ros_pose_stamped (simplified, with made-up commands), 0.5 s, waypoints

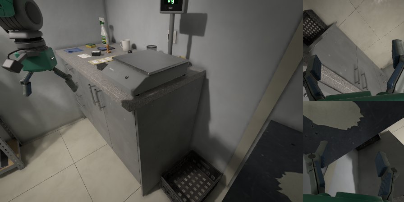R 271 -513 249, 7 -4 -100, 35 94 -2, 84. L 580 209 276, 0 0 -100, 0 100 0, 116. Base. Head -12 33. Camera 130 -21 501, 82 -17 -55, -21 -98 0
right_pose: {position: {x: 0.2706, y: -0.5126, z: 0.2495}, orientation: {x: 0.178, y: 0.983, z: -0.015, w: 0.036}}
right_gripper: {position: 0.0840}
left_pose: {position: {x: 0.5799, y: 0.2091, z: 0.2764}, orientation: {x: 0.000, y: -1.000, z: -0.001, w: 0.001}}
left_gripper: {position: 0.1160}
base: {forward: 0.0000, left: 0.0000, turn_left: 0.000}
head: {pan: -0.208, tilt: 0.576}

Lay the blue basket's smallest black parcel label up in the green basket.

right_pose: {position: {x: 0.2044, y: -0.6407, z: 0.2133}, orientation: {x: 0.250, y: 0.966, z: -0.019, w: 0.053}}
left_pose: {position: {x: 0.5789, y: 0.2083, z: 0.2773}, orientation: {x: 0.000, y: -1.000, z: -0.001, w: 0.001}}
base: {forward: 0.0000, left: 0.0002, turn_left: 0.000}
